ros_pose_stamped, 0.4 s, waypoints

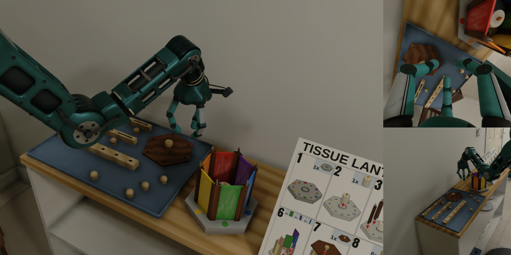R 382 -381 162, -6 1 -100, -88 47 6, 40, tips 0 -28 153, 24 14 153, -24 14 153. Base. Camera -337 -365 668, 82 -3 -57, 2 -100 8
pose: {position: {x: 0.3823, y: -0.3815, z: 0.1625}, orientation: {x: 0.513, y: -0.858, z: -0.023, w: 0.024}}
gripper: {position: 0.0398}
thumb: {thumb_x: 0.0000, thumb_y: -0.0284, thumb_z: 0.1530}
index: {index_x: 0.0242, index_y: 0.0140, index_z: 0.1528}
middle: {middle_x: -0.0244, middle_y: 0.0141, middle_z: 0.1528}
base: {forward: 0.0000, left: 0.0000, turn_left: 0.000}

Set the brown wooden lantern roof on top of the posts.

pose: {position: {x: 0.4733, y: -0.3237, z: 0.0698}, orientation: {x: 0.588, y: -0.809, z: -0.002, w: 0.002}}
gripper: {position: 0.0400}
thumb: {thumb_x: 0.0000, thumb_y: -0.0285, thumb_z: 0.1530}
index: {index_x: 0.0242, index_y: 0.0143, index_z: 0.1528}
middle: {middle_x: -0.0244, middle_y: 0.0145, middle_z: 0.1527}
